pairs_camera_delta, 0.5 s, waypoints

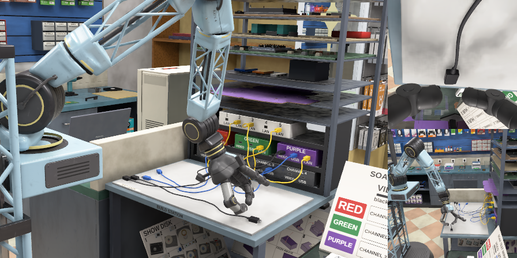R 157 230 1369, 50 87 7, 43 -31 85, 22, tips 0 -24 158, 30 124 158, 0 21 160, -30 125 157. Base. Camera 579, 3 -97 -23

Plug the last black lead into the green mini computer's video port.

position x=+0 y=+24 z=+10 rotation rx=+0.1 ry=-6.1 rz=-1.4 grip=-1 thumb thumb_x=+0 thumb_y=+0 thumb_z=+0 index index_x=+0 index_y=+0 index_z=+0 middle middle_x=+0 middle_y=+0 middle_z=+0 ring ring_x=+0 ring_y=+0 ring_z=+0 | base forward=+0 left=+0 turn_left=+0.0
